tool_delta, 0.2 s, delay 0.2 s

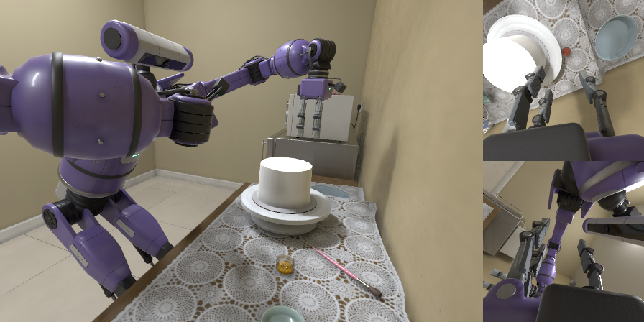R -124 39 628, -17 -2 98, -46 -88 -10, 62. L 244 117 815, 0 100 0, 58 0 82, 62. Camera 391, 1 27 96, 100 -3 0

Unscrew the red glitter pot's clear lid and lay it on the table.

R482527523450489564500 L500511508500500412500
